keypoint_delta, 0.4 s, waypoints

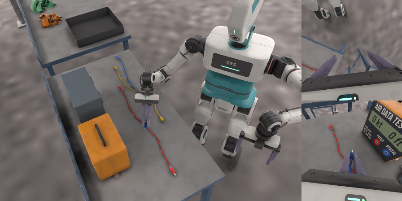R -86 1152 834, -8 74 -67, -99 0 13, 15. L 408 1051 570, 0 100 0, 88 0 -48, 128. Base. Camera 2093, -4 75 66, 100 5 0

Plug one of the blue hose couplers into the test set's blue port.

R478489492413501518449501532 L500500500
